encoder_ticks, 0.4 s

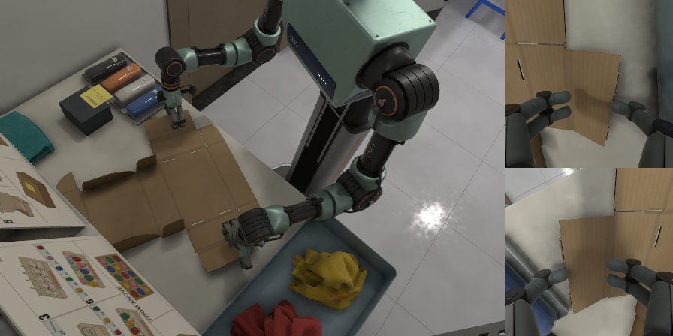R joints -3 9 105 17 -97 -87, 416 -248 34, 7 14 -99, -2 99 14, 49, tips 0 -36 131, 12 31 131, -12 31 130. L joints -3 10 104 18 -97 -87, 416 252 34, 7 -14 -99, 1 99 -14, 51, tips 0 37 132, 12 -31 131, -12 -31 131. Torso joints 801. Base. Camera 642 524 1080, -32 -40 -86, -89 45 12
2011,2154,3239,2247,949,1059,49,0,-36,131,12,31,131,-12,31,130,2013,2162,3236,2253,948,1063,51,0,37,132,12,-31,131,-12,-31,131,801,0,0,2048

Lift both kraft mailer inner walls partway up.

2011,2147,3238,2251,949,1060,33,0,-20,126,12,31,131,-12,31,130,2013,2157,3234,2258,949,1064,35,0,21,125,12,-31,131,-12,-31,131,801,0,0,2048
